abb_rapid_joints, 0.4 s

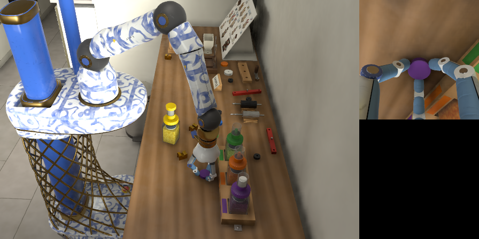R joints 16 52 -14 103 26 28 -48, 468 -206 15, 0 0 -100, 100 1 0, 34, tips 0 -25 146, 22 13 147, -21 12 146. Torso joints 580. Base. Camera 422 -1044 943, -4 77 -63, 100 7 1
MoveAbsJ [15.6,52.3,-14.5,103.4,25.9,27.6,-48.5], vmax, fine, tool0;
g_MoveTo 34.0;
Set_thumb [0.0,-25.3,146.3];
Set_index [22.3,13.5,146.6];
Set_middle [-20.6,11.6,146.2];
Set_torso [579.9];
Set_base [0.0,0.0,0.0];

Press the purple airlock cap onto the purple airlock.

MoveAbsJ [15.2,50.8,-15.0,104.0,25.4,28.6,-48.1], vmax, fine, tool0;
g_MoveTo 18.3;
Set_thumb [0.0,-17.0,143.4];
Set_index [11.8,5.4,142.4];
Set_middle [-11.0,7.1,142.1];
